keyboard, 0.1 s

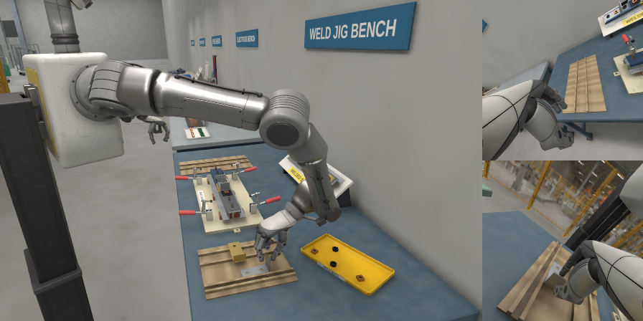R 62 605 758, -18 98 -6, -94 -19 -27, 10, tips 15 32 134, 16 69 135, 7 47 81, -11 44 72. L -439 462 1532, 0 100 0, -72 0 -70, 50, tips 13 -18 134, 26 -83 136, 7 -84 136, -11 -44 71. Base. Camera 649, -1 36 93, 100 3 0

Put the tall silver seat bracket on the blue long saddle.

R> x7 thumb 0 2 0 index 0 -1 0 L> x1
